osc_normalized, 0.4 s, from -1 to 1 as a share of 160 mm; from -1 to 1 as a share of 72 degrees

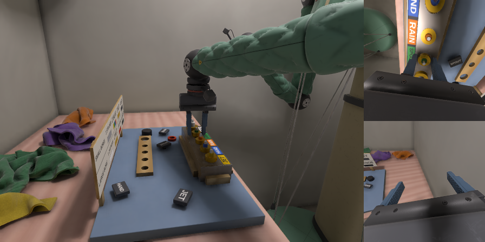R 595 -126 300, 93 -6 -37, 7 -94 34, 110. L 605 313 85, 0 0 -100, 98 21 0, 36. Camera 577 941 322, 11 -94 -31, -99 -12 1

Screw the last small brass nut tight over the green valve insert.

[0.000, 0.000, 0.000, 0.000, 0.000, 0.000, -1.00, -0.002, -0.001, -0.001, -0.001, -0.002, -0.226, 0.60]
